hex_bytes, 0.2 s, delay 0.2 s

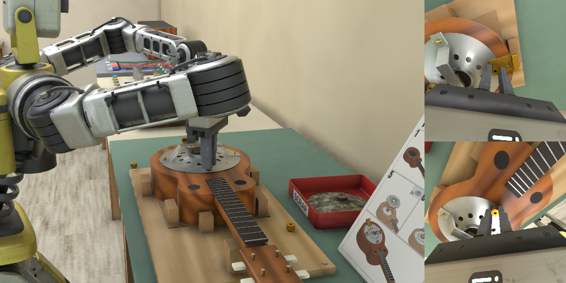R -7 391 1050, 0 100 0, -38 0 -92, 16. L -48 387 1213, 0 100 0, 28 0 96, 17. Base. Camera 485, 0 31 95, 100 0 0

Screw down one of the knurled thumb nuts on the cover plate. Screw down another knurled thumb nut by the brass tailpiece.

8008008007FE7FF552B838008008008007FF55CB69800800800
